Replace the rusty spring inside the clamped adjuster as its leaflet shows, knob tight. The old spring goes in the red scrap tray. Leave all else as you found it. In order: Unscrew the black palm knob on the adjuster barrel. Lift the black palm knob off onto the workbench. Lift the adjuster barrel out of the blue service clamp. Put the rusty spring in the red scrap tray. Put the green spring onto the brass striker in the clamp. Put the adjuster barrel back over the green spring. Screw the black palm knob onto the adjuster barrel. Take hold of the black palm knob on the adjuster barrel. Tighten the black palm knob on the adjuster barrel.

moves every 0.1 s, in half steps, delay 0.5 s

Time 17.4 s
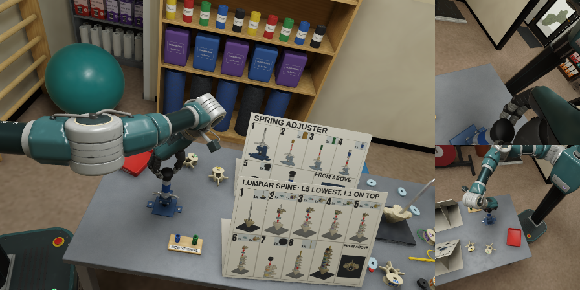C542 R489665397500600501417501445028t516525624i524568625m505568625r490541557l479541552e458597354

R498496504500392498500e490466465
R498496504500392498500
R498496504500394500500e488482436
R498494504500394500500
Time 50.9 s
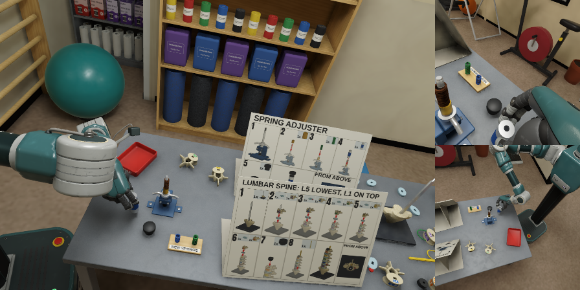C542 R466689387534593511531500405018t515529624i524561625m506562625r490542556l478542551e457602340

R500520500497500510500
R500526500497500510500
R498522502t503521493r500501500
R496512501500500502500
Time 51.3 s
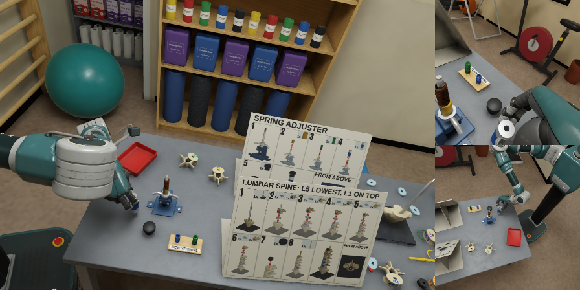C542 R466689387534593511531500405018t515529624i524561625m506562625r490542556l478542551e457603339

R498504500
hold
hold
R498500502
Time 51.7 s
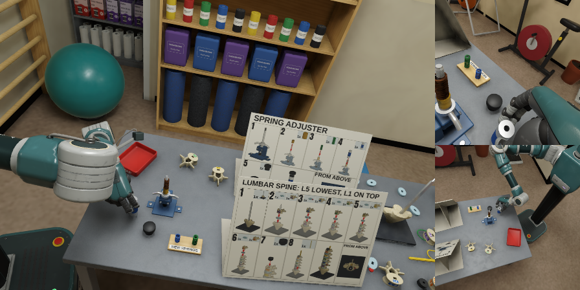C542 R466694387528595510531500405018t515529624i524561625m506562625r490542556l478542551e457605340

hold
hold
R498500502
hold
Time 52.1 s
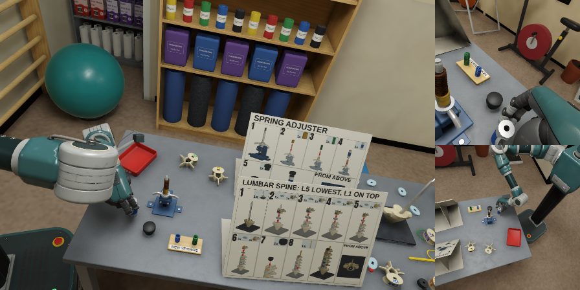C542 R466694386528596510531501405017t515529624i524561625m506562625r490543556l478542551e457606340

hold
Rt502511497i499494498m500495498
Rt501500500i500499500m500499500
Rt500499500i500501500m500501500
Rt500499500i500502500m500502500
Rt500499500i500502500m500502500
R498496502t500498500i500503500m500503500
R492480499t500495500i500507500m500506500r500499502l500499503
R488460497t500496500r500498506
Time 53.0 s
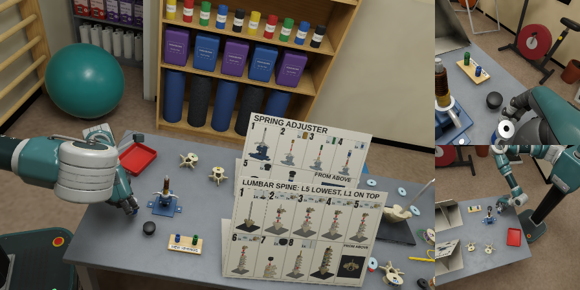C542 R466694386528596510531501405021t515527624i524562626m506564626r490543556l478542551e457606340

R488436499t500499500i499504500r500500505l501498506
R494420501500500498500r500500503l500499504
R513412510500500496500r500500502l500500503
R536414519500498496500r500500502l500500502e489444491
R559426528500498496500r500500502
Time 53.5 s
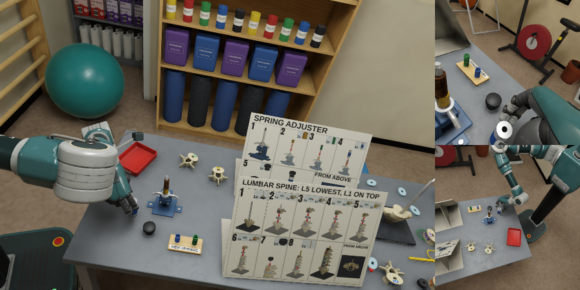C542 R465690386528596510531501405032t515523624i524569626m506570626r490541559l478541553e457603339

R570444533501500494500r500500502l501500501
R572476533l501500501
R565504530500498496500r500499501
R546530522r500499501
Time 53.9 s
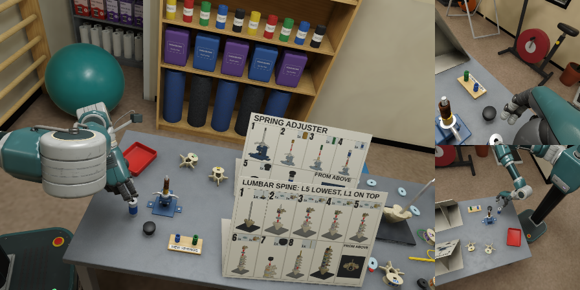C542 R468672388530595511532501405032t515523624i523570626m506571626r490541563l478540558e455592335

R527546511
R515546508500500498500
R509536505
R504518502
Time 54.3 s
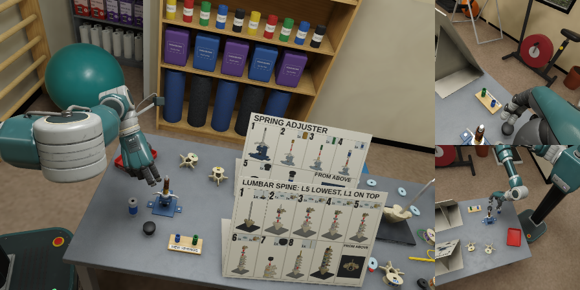C542 R484666395532594511532500405032t515523624i523570626m506571626r490541565l479539559e455589339

R498504502
hold
hold
hold
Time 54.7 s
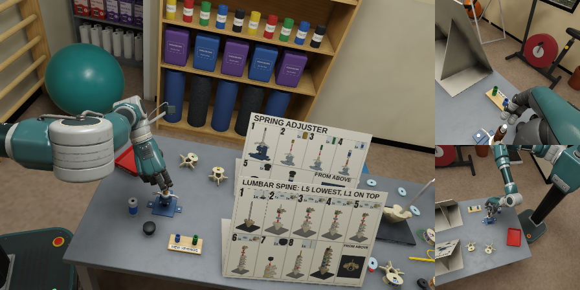C542 R489675396533594511533500405032t515523624i523570626m506571626r490540566l479539559e457595343

hold
Rt500505500i500495500m500494500
hold
Rt500505500i500494500m500494500
Rt500504500i500494500m500494500
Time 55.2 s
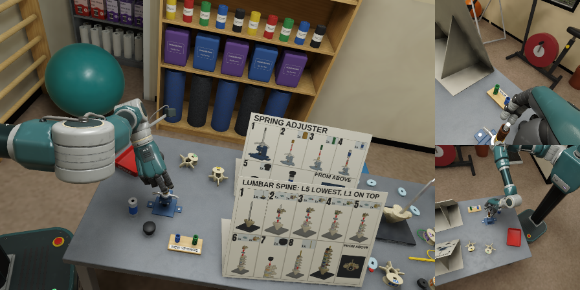C542 R489676397533594512533500405032t515523624i523570626m506571626r490540566l479539559e457595343

Rt500504500i500494500m500494500
Rt500504500i500494500m500494500
Rt500504500i500494500m500494500
Rt500504500i500494499m500499499
Rt500502499i500498499m500497498
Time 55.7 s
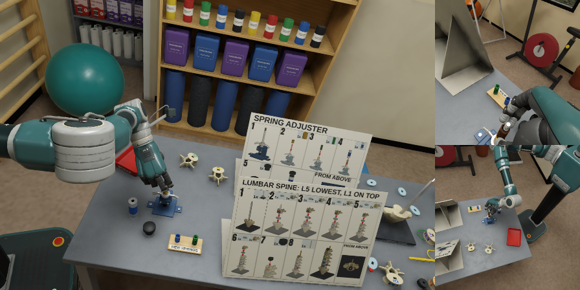C542 R489676397533594512533500405019t515529624i523563626m506563626r490540566l479539559e457595343

Rt500508497i499497498m500495497r500500499l500500499
R498500502t501510496i499496498m499494497r500500497l500500497
Rt501510497m499494498
R498488502r500500497l501501497
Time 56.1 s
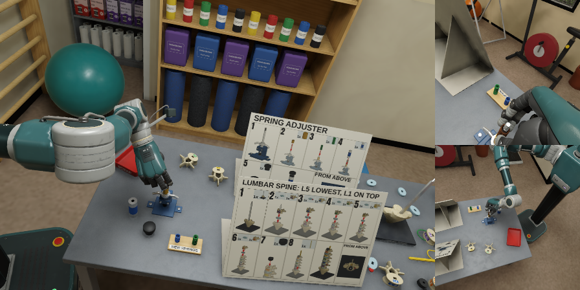C542 R489676396533594512533500405010t515532625i524557626m507558626r490540566l479539559e457595343

R498468502r500500497
R498448502i499495499l501501498
R498436502r500500497l500500498
R495432505
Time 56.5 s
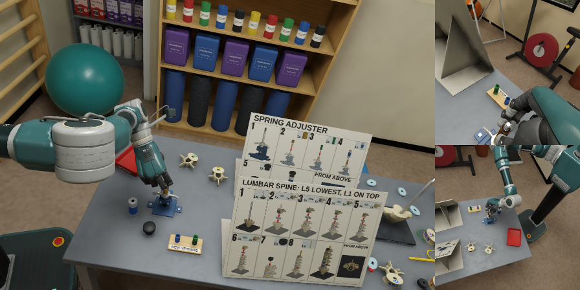C542 R489676396533594512533500405008t515534624i524556625m506558625r490540563l479540557e457595343

R488432515500496500500r500501497l500500498e490462503
R473450537498490500500e494466519
R456482565498484502500
R445506582498482502500r500501499l500501499
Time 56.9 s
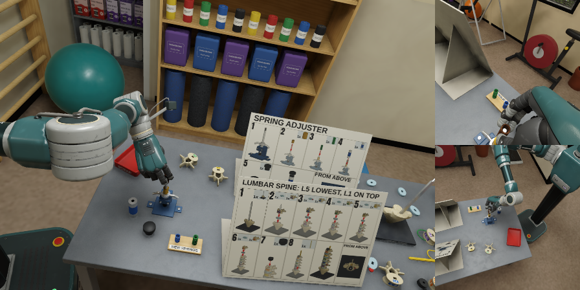C542 R489666396533594512533500405008t515534624i524556625m506557625r490540560l479541554e456590341

R441516585498480502500
R439520583498478504500
R439528581500478504500r499501499
R444538580500478504500
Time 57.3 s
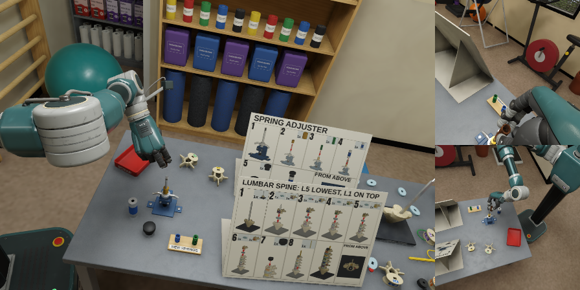C542 R484656404531594513539500408008t515534624i524556625m506557626r490541557l479541552e455584346

R448548576498478502500
R451560568498478502500
R456572561500478504500
R464576550500482504500
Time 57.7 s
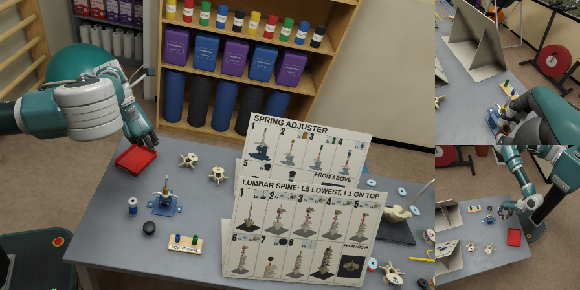C542 R471661423527595516553499415008t515534624i524556625m506557626r490542556l478542551e456586362

R473576537500486502500t501511497i498495498m500494497
R483566522500490500500t501512496i498494497m500493497
R491550507t501513496
R496530501
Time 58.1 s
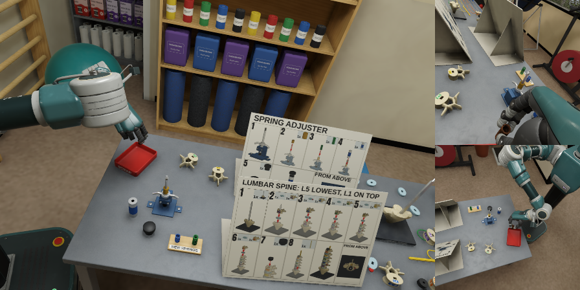C542 R461674438522596519566499425008t515534624i524556625m506557626r490542556l478542551e455595378

R498512500t500508498i499496499m500495498
hold
hold
hold
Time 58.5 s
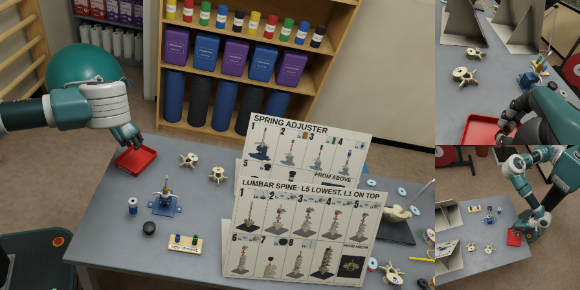C542 R457688444520596520572499430007t515534624i523555625m506557625r490542556l478542551e453604385

hold
hold
hold
hold
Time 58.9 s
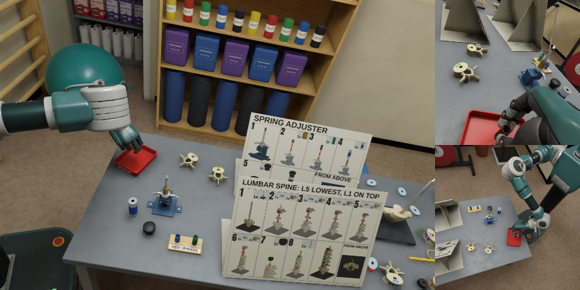C542 R457690443520596520572500430008t515534624i523556625m506557626r490542556l478542551e453605385

R498512498
R498528498e502528498
R498538500
R500538502e500544496
R498530502
R498520500
R498508500
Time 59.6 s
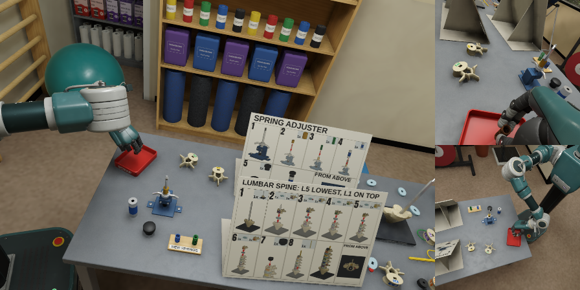C542 R457693443520596520572500430008t515534624i523556625m506557626r490542556l478542551e453608385

hold
R498500500
hold
Rt500507498i500497499m500496498
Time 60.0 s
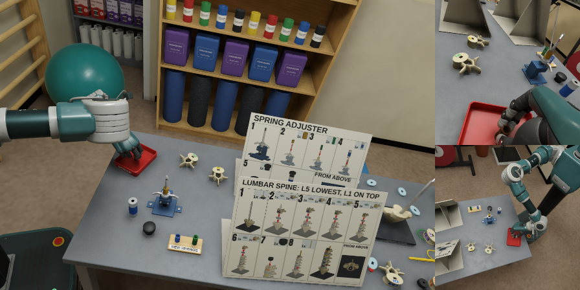C542 R457700443520596520572500430008t515534624i523556625m506557626r490542556l478542551e453614385

R498498500t500502500i500499500m500499500
Rt500499500i500501500m500501500
R498498502t500499500i499501500m500501500
Rt500498500i500502500m500502500
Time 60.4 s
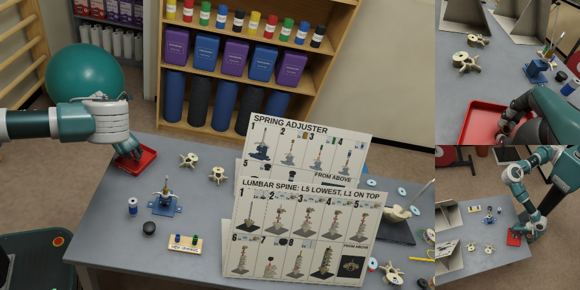C542 R457700443520596520572500430008t515534624i523556625m506557626r490542556l478542551e453615385

Rt500498500i500503500m500503500
R498496500t500495500i500507500m500507500r500499501l500499501
R495480495t500493500i500510500m500509500r501497503l500499504
R491462489t500496500r500498506l500499503
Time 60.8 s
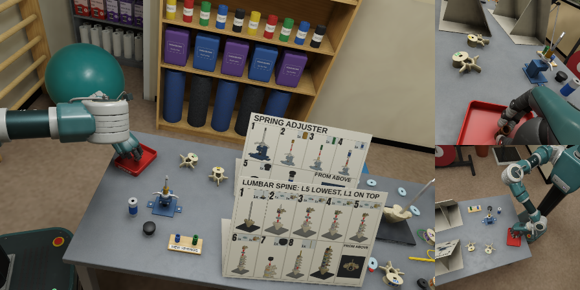C542 R457700443520596520572500430011t515532624i523557625m506558626r490542556l478542551e453615385

R489446476m500503499l501499505
R493436463500502502500r500500503l501499504
R502444438498504504500r500500502l501499504
R512460417495504505500r500500502l500500502
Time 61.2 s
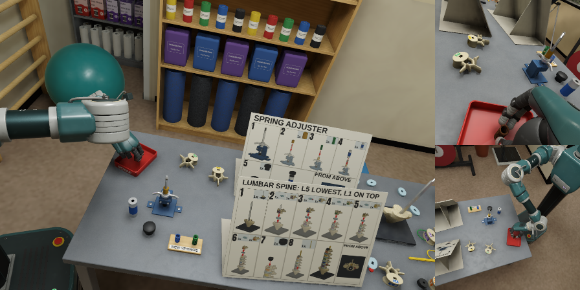C542 R457698443520596520572500430023t515527624i523564625m506565626r490541557l478541553e454613385

R520470408495506505500r500500502
R522472406495506505500r500500502l500500501
R522474406493506505500r500500502
R526476406493506505500
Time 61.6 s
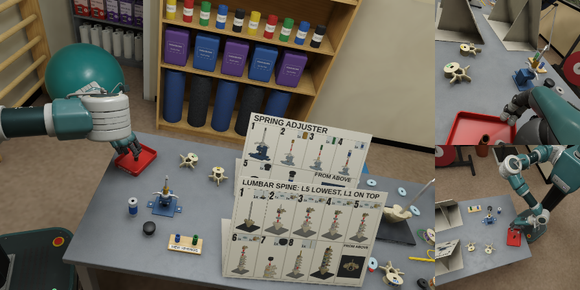C542 R456686434519596519571500429028t515525624i523568626m506568625r490540563l479539558e456605376

R535482410493506507500
R547488415493506507500
R558496423493506505500
R567502428493506505500
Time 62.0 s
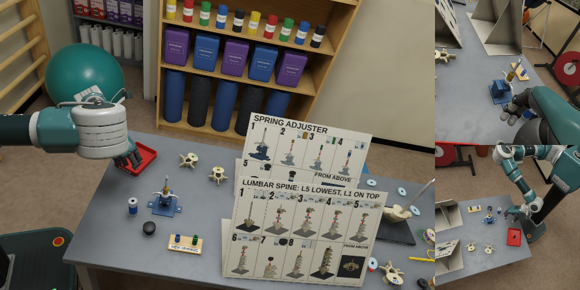C542 R461680413515598515568501427028t515525624i523568626m506568625r490540565l478539560e458598355

R573508433493506505500
R578510437493508505500e487500460
R582514444495508505500e491502475
R583516450495506505500
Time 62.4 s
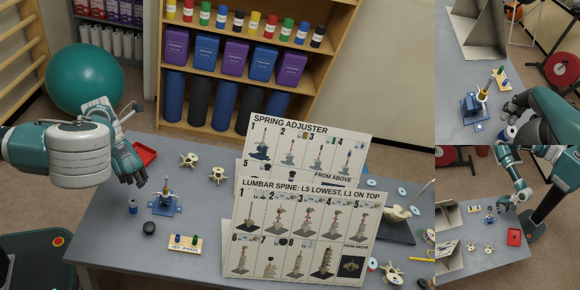C542 R471677394511599510564501424028t515525624i523568626m506568625r490540566l478539560e455594335

R585520452493504505500
R584522454493504505500
R581522462496506503500
R575522467496506503500
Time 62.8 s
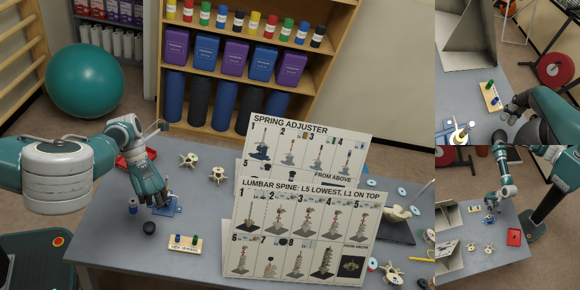C542 R488680380506600506560501420028t515525624i523568626m506568625r490540566l478539560e452594326

R555516477
R534510486498502500500
R515502496
hold
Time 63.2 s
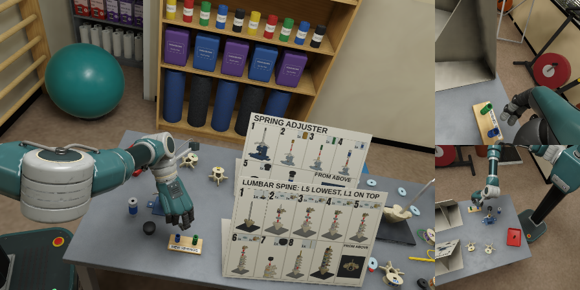C542 R507685369501600502557501418028t515525624i523568626m506568625r490540566l478539560e453598326

hold
hold
hold
hold
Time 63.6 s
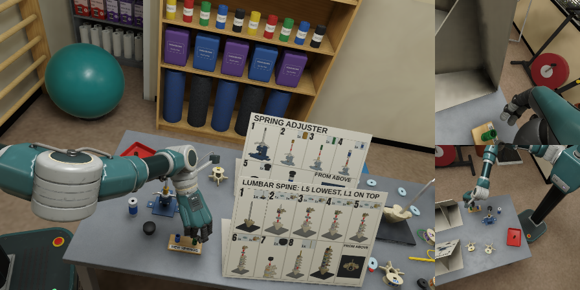C542 R516687365500600500555500417028t515525624i523568626m506568625r490540566l478539560e454601328

R498514500
R498528500
R498538500
R498540500e504542502
R498534500
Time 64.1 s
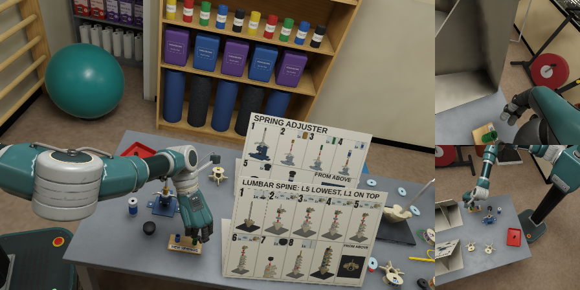C542 R516687365500600500555500417028t515525624i523568626m506568625r490540566l478539560e454601328

R498526500
R498512502
hold
hold
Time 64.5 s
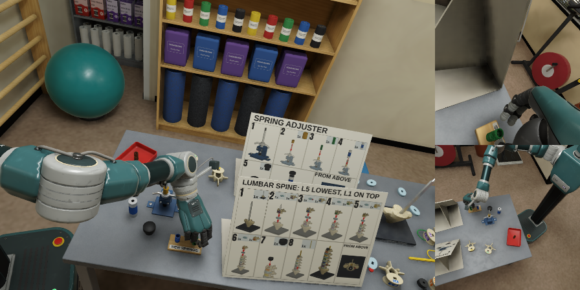C542 R516695365500600500556500417028t515525624i523568626m506568625r490540566l478539560e455606329

hold
hold
Rt500503500i500497500m500498500
Rt500505500i500495500m500496500
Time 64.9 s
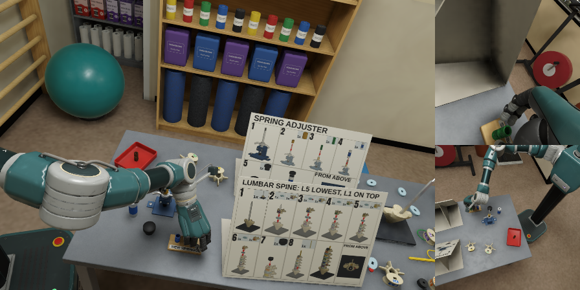C542 R516699365500600500555500417028t515525624i523568626m506568625r490540566l478539560e455609330

Rt500505500i500495500m500496500
Rt500505500i500494500m500496500
Rt500504500i500494500m500496500
Rt500504500i500494500m500496500
Rt500504500i500494500m500496500
Rt500500499i500499500m500496501
Rt500500499m500495500
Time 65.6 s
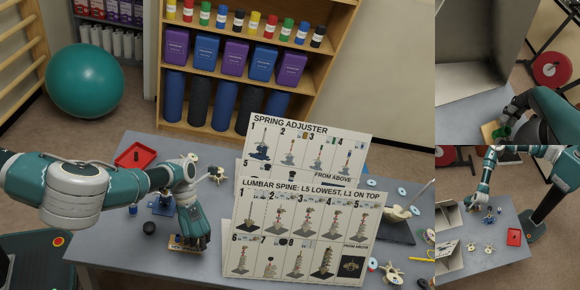C542 R516699365500600500555500417019t515530624i523563626m506564625r490540566l478539560e455609330

Ri500500499m500494500
Rt501507499i500495499m500499499
Rt501512497i499493498m499498498r500500497l501500497
R498496502
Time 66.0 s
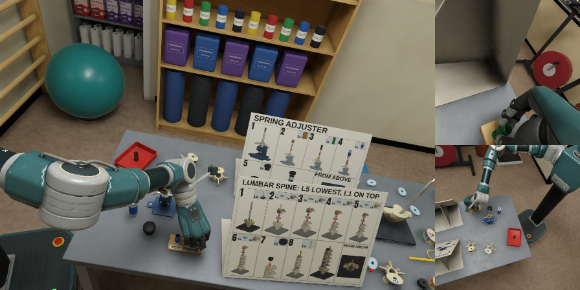C542 R516699365500600500555500417010t515533625i524557626m506560625r490540566l478539560e455609330

R498482502t501511497m500496498r500500497
R498464502i499493498r500500497l501500497
R496450501
R495440505r500500497l500500498
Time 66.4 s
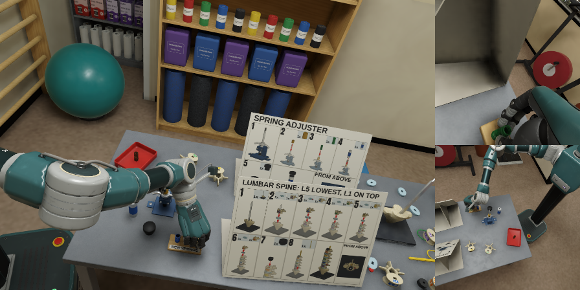C542 R516699365500600500555500417009t515533624i524556626m507557626r490540566l478539560e455609330

R488426515500502500500i498493497r500501497l500500498
R481412524t502511497l500500498
R474402531498504500500t502512496m499495497r500501498l500501498
R467402538t502514495i498492497r500501498
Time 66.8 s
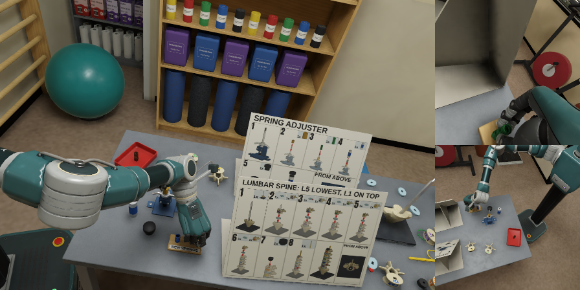C542 R516694365500600500556500417008t515534624i524556626m506557625r490540562l479539556e454605328

R458410549500504502500l500501499
R450422558500506502500m500495498r499501499l500501499
R443442569500506500500i497491497r499501499
R436460579500504500500e506474547
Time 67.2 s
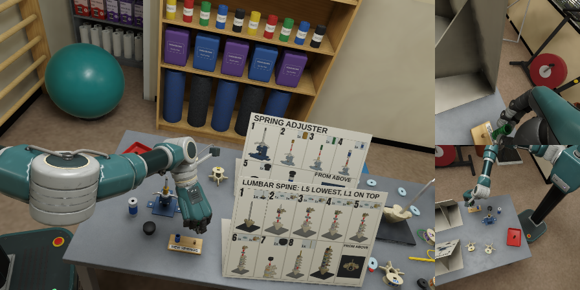C542 R513677368500600500554500416007t515534624i524556626m507557625r490540558l479539553e453597327

R434478580500504502500
R438492573e507482557
R460514547500502500500e504484545
R481528520e505500527
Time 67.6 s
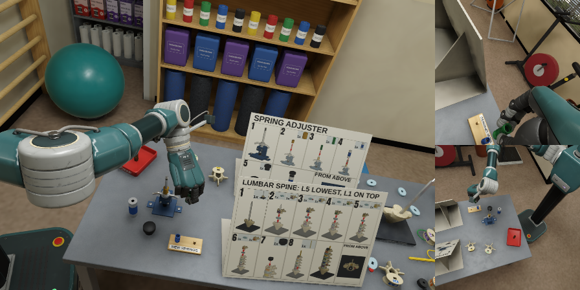C542 R504658379500600500551500414006t514535624i525556626m506557625r490541557l478541552e453589331

R493524505e503506508
hold
hold
R496498501
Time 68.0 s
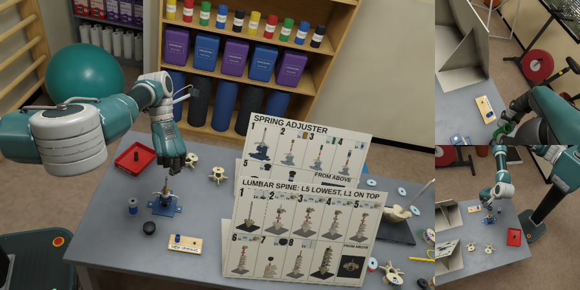C542 R492655394500600500549500413007t514535624i524556626m506557625r490542556l478541551e454585340

R496500501
R494506503495500491500
R491514505490500485500
R493518505492500487500
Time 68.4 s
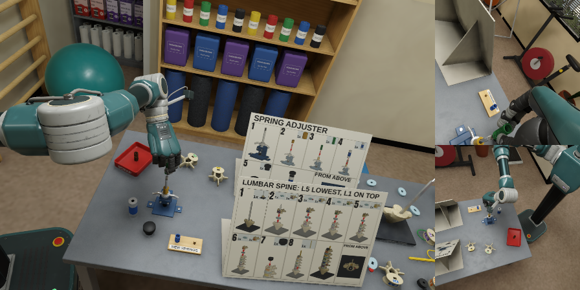C542 R490659396500600500549500413007t514535624i524556626m506557625r490542556l478541551e455585344

R496520503495500491500
R496526500
R496536500t503513496i498489496r500501499
R498544502
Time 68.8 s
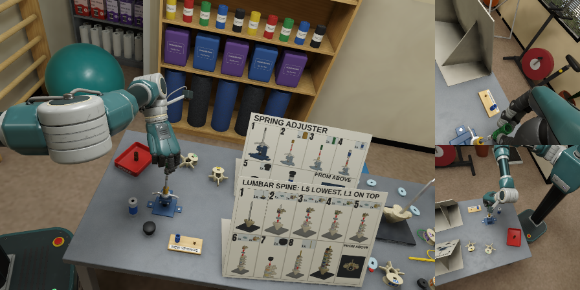C542 R489660397504600498549496413007t514535624i524556626m506557625r490542556l478541551e455585346

R498548502
R498542502
R498528502
R498512502
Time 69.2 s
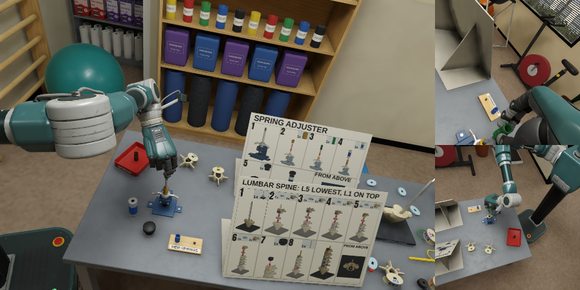C542 R489665397510599494548490413007t514535624i524556626m506557625r490542556l478541551e456588348

hold
R496500501
hold
hold
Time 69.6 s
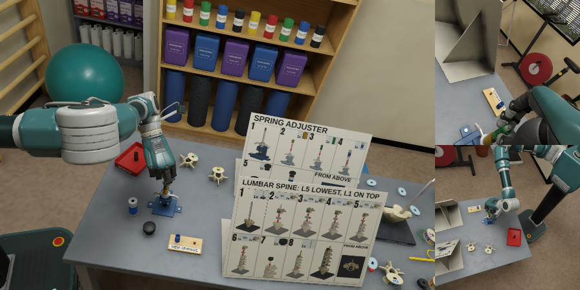C542 R489675397510599494548490413006t515535624i525555626m506557625r490543556l478541551e457593350

hold
R498498500t502507498i498495498m500498499
Rt500499500i500499500m500499500
R498498502i500501500m500501500
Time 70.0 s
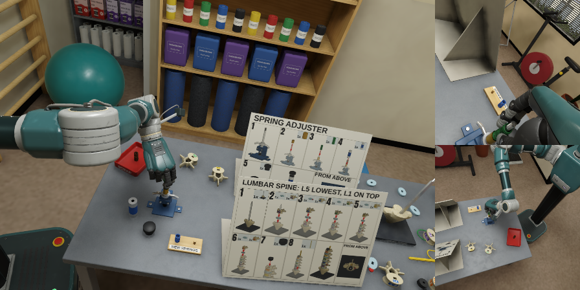C542 R489676397510599494548490413006t515535624i525555626m506557625r490543556l478541551e457593350

R498494502t500499500i500501500m500502500
R498480502t500499500i500502500m500503500
R498462502t500498500i500502500m500503500
R494442499t500492500i500512499m500508500r500500503l500499502
R485434494500500502500t500487500i499516499m500513500r500499503l501498505
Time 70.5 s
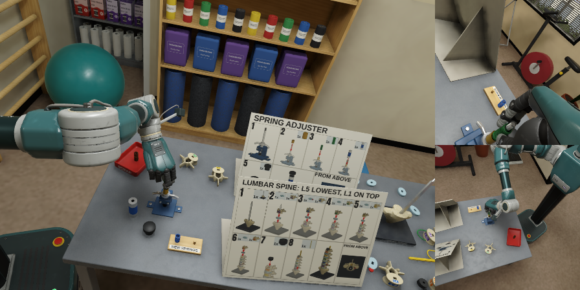C542 R489676397510599494548490413009t515533624i525556626m506558625r490543556l478541551e457593350

R458462483501502504500t501490500r500498507
R431502471503502506500i499506500r500500504
R425538469505502507500r500500504l500500502
R433558471505502509500r500500502l500500502
